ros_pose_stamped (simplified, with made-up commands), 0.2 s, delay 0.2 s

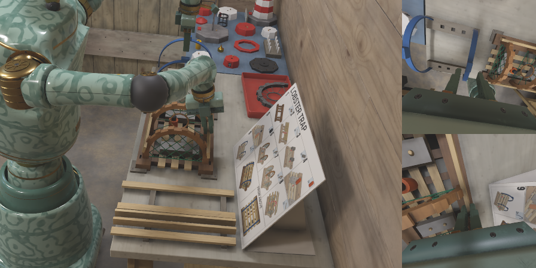R 573 -28 87, 21 0 -98, 98 0 21, 7. L 478 272 216, 0 0 -100, 0 -100 0, 36. Base. Camera 506 -1212 956, 3 80 -60, 100 3 9
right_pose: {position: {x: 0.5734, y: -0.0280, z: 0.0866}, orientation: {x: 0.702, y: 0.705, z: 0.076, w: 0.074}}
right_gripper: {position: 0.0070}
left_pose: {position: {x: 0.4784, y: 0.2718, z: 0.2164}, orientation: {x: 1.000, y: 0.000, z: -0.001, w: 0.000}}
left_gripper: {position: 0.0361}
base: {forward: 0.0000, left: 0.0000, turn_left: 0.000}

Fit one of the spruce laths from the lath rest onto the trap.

right_pose: {position: {x: 0.5695, y: -0.0276, z: 0.0865}, orientation: {x: 0.698, y: 0.699, z: 0.110, w: 0.107}}
right_gripper: {position: 0.0000}
left_pose: {position: {x: 0.4783, y: 0.2715, z: 0.2165}, orientation: {x: 1.000, y: 0.000, z: -0.001, w: 0.000}}
